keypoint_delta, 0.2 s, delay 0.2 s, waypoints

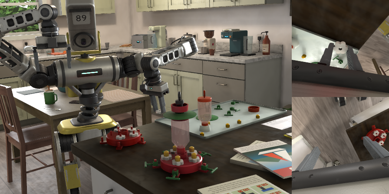R -370 181 1413, 0 100 0, 93 0 36, 110. L 39 398 1507, 15 98 14, -71 1 70, 34. Base. Camera 486, -1 22 98, 100 5 0

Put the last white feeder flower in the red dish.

R500500500500500500500500500 L420493432497500498495501510 B499500500
